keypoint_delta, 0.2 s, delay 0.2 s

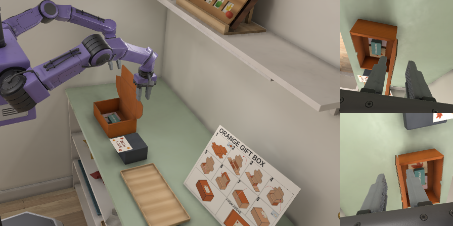R -48 840 1476, -5 99 10, -88 0 -48, 35. L -215 847 1782, 23 88 -41, 88 0 48, 35. Base. Camera 1874, 5 53 85, 100 -9 0

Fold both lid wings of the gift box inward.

R500523505496501497505500501 L507520493494501496502500500 B500500500
